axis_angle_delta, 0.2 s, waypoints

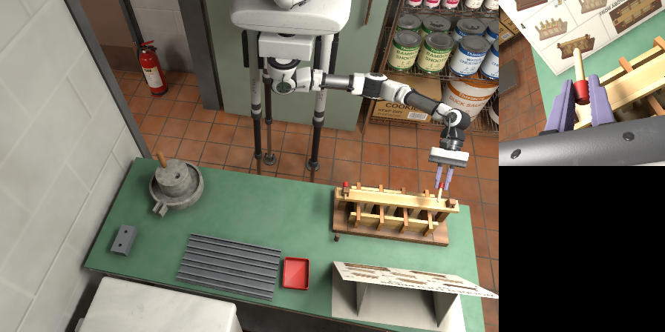R 633 594 232, 82 -7 -57, -21 -96 -18, 17. Base. Camera 1395 181 1321, -55 -18 -82, -22 97 -6

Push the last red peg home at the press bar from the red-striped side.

position: -4.4 2.7 0.0; rotation: -0.60 -0.07 0.80 9.4; gripper: 0.0
base: 0.0 0.0 0.0
